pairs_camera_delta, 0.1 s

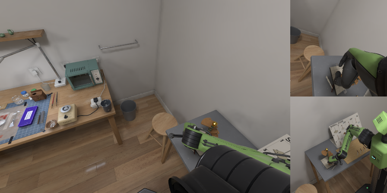R 236 226 672, 13 70 70, 36 -69 63, 8, tips 17 31 106, 18 64 108, 6 43 74, -10 40 66. Base. Head -29 46. Camera 804, 0 -70 -72

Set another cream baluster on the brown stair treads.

position x=+0 y=+0 z=+0 rotation rx=+0.1 ry=+0.0 rz=+0.0 grip=+1 thumb thumb_x=+0 thumb_y=+0 thumb_z=+0 index index_x=+0 index_y=+0 index_z=+0 middle middle_x=+1 middle_y=+0 middle_z=+0 ring ring_x=+0 ring_y=+0 ring_z=-1 | base forward=+0 left=+0 turn_left=-0.1
